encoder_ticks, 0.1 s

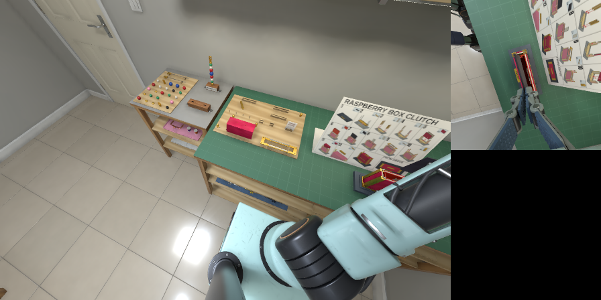R joints 35 46 -20 57 15 80 37, 474 -438 290, 0 1 -100, 100 1 0, 2. Torso joints 399. Base. Camera -19 162 720, 48 21 -85, 40 -91 0
2447,2567,1822,2698,2216,2956,2472,2,399,0,0,2048

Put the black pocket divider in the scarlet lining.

2443,2579,1825,2749,2218,2892,2465,0,399,0,0,2048
